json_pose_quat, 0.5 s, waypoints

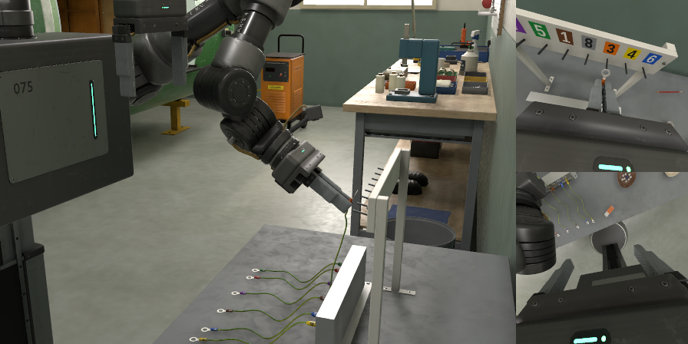R 316 22 454, 0 0 -100, 0 -100 0, 110. L 548 208 249, 80 13 -59, 15 -99 0, 4. Camera 862 -665 574, -46 84 -28, 88 48 0
{"right": {"position": [0.316, 0.022, 0.454], "rotation": [0.000, 1.000, 0.000, 0.000], "gripper": 0.110}, "left": {"position": [0.548, 0.208, 0.249], "rotation": [0.036, -0.889, -0.068, -0.452], "gripper": 0.004}}

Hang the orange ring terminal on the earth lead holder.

{"right": {"position": [0.316, 0.021, 0.454]}, "left": {"position": [0.569, 0.212, 0.244], "rotation": [0.036, -0.889, -0.067, -0.452], "gripper": 0.000}}
